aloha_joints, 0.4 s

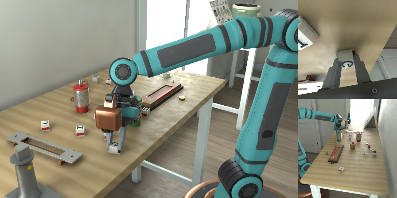R joints -46 -12 120 22 64 -73, 351 406 24, -13 36 -93, -94 -34 0, 26. Camera -145 943 518, 52 -74 -42, -82 -58 2
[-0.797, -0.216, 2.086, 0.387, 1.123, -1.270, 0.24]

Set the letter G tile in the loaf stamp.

[-0.815, -0.256, 2.013, 0.305, 1.172, -1.184, 0.18]
